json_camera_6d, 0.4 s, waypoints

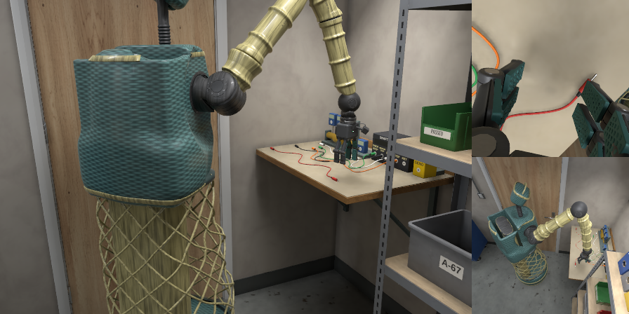R 450 4 1699, 1 96 28, -75 19 -63, 70. Base. Camera 564, -2 -96 -28
{"arm": {"position": [0.450, 0.004, 1.699], "rotation": [0.659, 0.200, -0.725, -0.752, 0.192, -0.631], "gripper": 0.070}, "base": [0.000, 0.000, 0.000]}

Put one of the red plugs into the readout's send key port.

{"arm": {"position": [0.397, 0.037, 1.685], "rotation": [0.390, 0.250, -0.886, -0.921, 0.112, -0.374], "gripper": 0.070}, "base": [0.000, 0.000, 0.000]}
